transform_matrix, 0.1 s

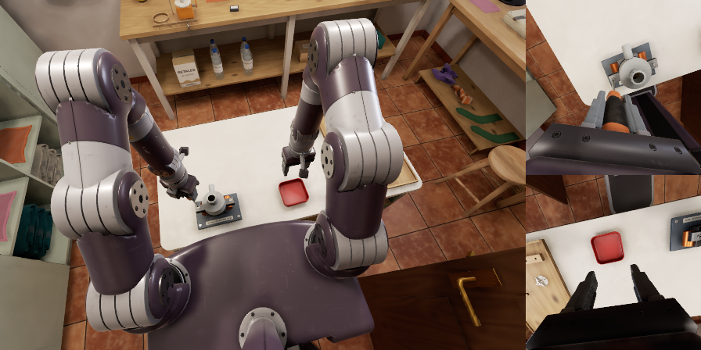R 365 -216 225, -1 0 -100, 0 100 0, 60. L 355 153 228, 2 0 -100, -52 -86 -1, 30. Base. Head -13 63. Camera 6 -15 960, 44 -11 -89, -23 -97 0
right matrix: -1.000 -0.003 -0.008 0.365 -0.003 1.000 0.003 -0.216 0.008 0.003 -1.000 0.225; gripper: 0.060
left matrix: 0.856 -0.517 0.016 0.355 -0.517 -0.856 0.002 0.153 0.012 -0.010 -1.000 0.228; gripper: 0.030
base: 0.000 0.000 0.000
head: -0.235 1.098

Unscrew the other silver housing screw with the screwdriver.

right matrix: -1.000 -0.003 -0.007 0.364 -0.003 1.000 0.004 -0.216 0.007 0.004 -1.000 0.226
left matrix: 0.506 -0.863 0.018 0.354 -0.863 -0.506 0.002 0.153 0.007 -0.016 -1.000 0.229; gripper: 0.000
